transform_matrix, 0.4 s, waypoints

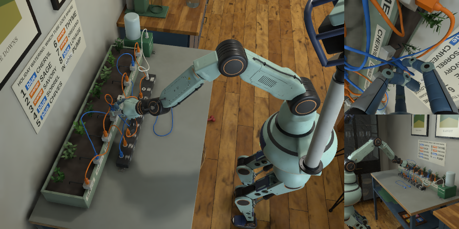R 747 97 974, 87 -15 -48, 47 -6 88, 19, tips 0 27 104, 13 2 145, -12 2 144. Base. Camera 330 960 2072, 11 -63 -77, -98 -18 1
matrix: 0.162 0.474 0.865 0.747 0.987 -0.062 -0.150 0.097 -0.018 0.878 -0.478 0.974; gripper: 0.019; thumb: 0.000 0.027 0.104; index: 0.013 0.002 0.145; middle: -0.012 0.002 0.144
base: 0.000 0.000 0.000

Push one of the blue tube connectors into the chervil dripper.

matrix: 0.161 0.473 0.866 0.747 0.987 -0.061 -0.150 0.097 -0.018 0.879 -0.476 0.967; gripper: 0.002; index: -0.001 0.001 0.138; middle: 0.001 0.001 0.138
